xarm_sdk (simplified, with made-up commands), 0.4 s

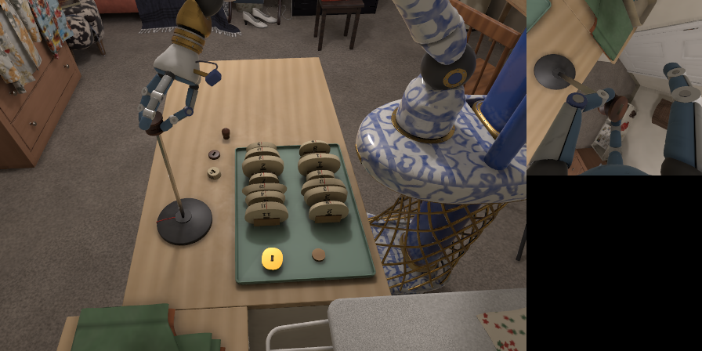R 689 141 359, 40 57 -72, 83 10 55, 75, tips 0 -8 145, 71 41 147, -38 26 149. Base. Camera 524 681 803, -4 -66 -75, -100 7 0
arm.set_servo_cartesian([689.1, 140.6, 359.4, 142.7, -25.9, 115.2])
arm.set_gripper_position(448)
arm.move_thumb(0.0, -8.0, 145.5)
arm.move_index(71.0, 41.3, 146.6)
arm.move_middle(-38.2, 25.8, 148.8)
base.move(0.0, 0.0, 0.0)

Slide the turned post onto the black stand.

arm.set_servo_cartesian([690.3, 140.5, 354.8, 142.8, -25.9, 115.1])
arm.set_gripper_position(373)
arm.move_thumb(0.0, -12.0, 147.5)
arm.move_index(70.6, 41.4, 146.3)
arm.move_middle(-25.1, 14.3, 146.2)
base.move(-0.1, 0.0, 0.0)
